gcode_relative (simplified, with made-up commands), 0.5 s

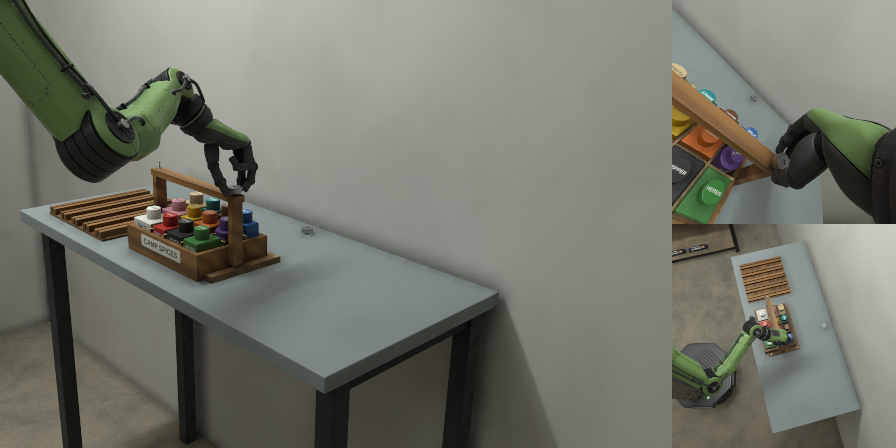R 463 -441 180, -10 -24 -96, 82 -57 6, 23, tips 15 27 125, 24 64 126, 6 65 126, -10 40 66. Base. Camera -808 -908 557, 93 19 -32, 21 -98 4

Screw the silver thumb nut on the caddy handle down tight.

G91 G1 X-1.2 Y-2.2 Z0.9 A14.3 B-5.5 C-35.2 S4.9
M100 (thumb) 1.4 17.6 -5.8
M100 (index) -0.5 -4.3 -2.9
M100 (middle) -0.8 -5.0 -3.7
M100 (ring) 0.0 0.0 -5.6
